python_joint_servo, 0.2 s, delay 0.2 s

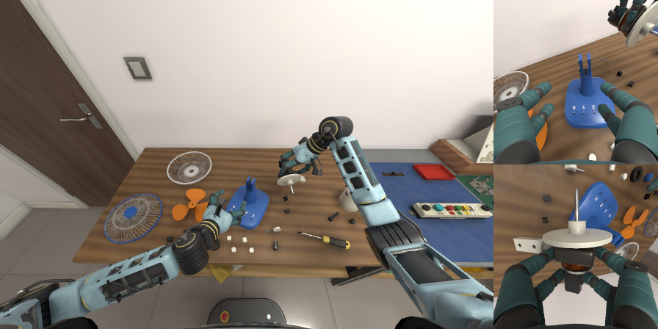R joints 39 23 -20 91 -125 102 108, 543 -157 217, 13 40 -91, -22 91 37, 49, tips 18 -32 130, 19 33 131, -19 14 127, -19 -23 130. L joints 12 44 -62 133 -23 -58 143, 426 55 174, 84 -32 -45, -43 -89 -16, 69, tips 19 43 131, 19 -42 131, -19 -42 131, -19 43 131. Torso joints 781. Base. Head 0 47. Camera 133 0 681, 68 0 -73, 0 -100 0
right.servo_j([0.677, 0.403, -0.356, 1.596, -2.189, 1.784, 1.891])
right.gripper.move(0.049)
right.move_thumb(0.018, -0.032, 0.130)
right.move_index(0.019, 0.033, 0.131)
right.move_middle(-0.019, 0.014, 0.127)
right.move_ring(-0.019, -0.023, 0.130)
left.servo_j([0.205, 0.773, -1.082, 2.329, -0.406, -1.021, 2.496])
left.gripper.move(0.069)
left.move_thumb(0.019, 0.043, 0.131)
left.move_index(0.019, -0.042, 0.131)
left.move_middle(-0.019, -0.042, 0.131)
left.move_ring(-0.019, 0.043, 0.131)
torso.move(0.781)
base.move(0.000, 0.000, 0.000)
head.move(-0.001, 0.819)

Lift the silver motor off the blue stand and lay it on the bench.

right.servo_j([0.833, 0.472, -0.684, 1.292, -2.285, 1.812, 1.515])
right.gripper.move(0.033)
right.move_thumb(0.018, -0.004, 0.121)
right.move_index(0.019, -0.007, 0.114)
right.move_middle(-0.019, -0.003, 0.119)
right.move_ring(-0.019, 0.005, 0.117)
left.servo_j([0.202, 0.773, -1.082, 2.331, -0.413, -1.021, 2.499])
left.move_thumb(0.019, 0.042, 0.131)
left.move_index(0.019, -0.043, 0.131)
